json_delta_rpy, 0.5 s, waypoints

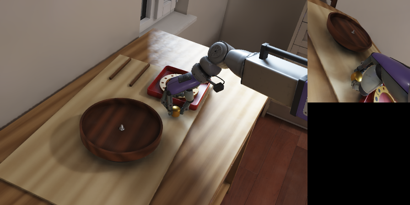R 629 -337 812, 0 0 -100, 97 26 0, 21, tips 15 26 122, 24 61 123, 7 62 123, -8 29 71, -17 31 62. Base. Camera 572 487 1484, 12 -77 -62, -97 -23 10

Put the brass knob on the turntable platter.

{"arm": {"position": {"x": 26.0, "y": 31.4, "z": 73.2}, "rotation": {"roll": -0.1, "pitch": 0.0, "yaw": 13.8}, "grip": 0.07, "thumb": {"thumb_x": 2.7, "thumb_y": 22.1, "thumb_z": -8.1}, "index": {"index_x": -1.9, "index_y": -10.1, "index_z": -2.7}, "middle": {"middle_x": -0.7, "middle_y": -10.2, "middle_z": -4.0}, "ring": {"ring_x": 0.1, "ring_y": -1.5, "ring_z": -5.7}, "little": {"little_x": 0.3, "little_y": -0.5, "little_z": -4.2}}}
